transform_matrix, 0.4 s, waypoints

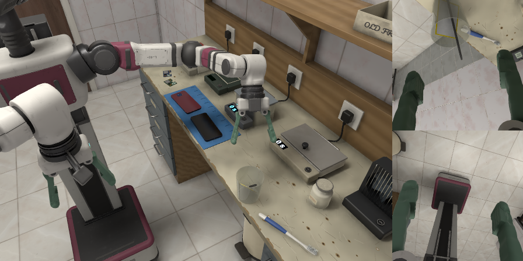R 525 52 326, 0 0 -100, 0 -100 0, 100. L 476 518 208, 49 -24 -84, 44 90 0, 100. Camera 974 121 808, -68 30 -67, 44 90 -5
right matrix: 1.000 0.000 0.000 0.525 0.000 -1.000 0.000 0.052 0.000 0.000 -1.000 0.326; gripper: 0.100
left matrix: -0.750 0.443 0.492 0.476 0.372 0.897 -0.239 0.518 -0.547 0.004 -0.837 0.208; gripper: 0.100

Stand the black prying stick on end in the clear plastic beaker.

done
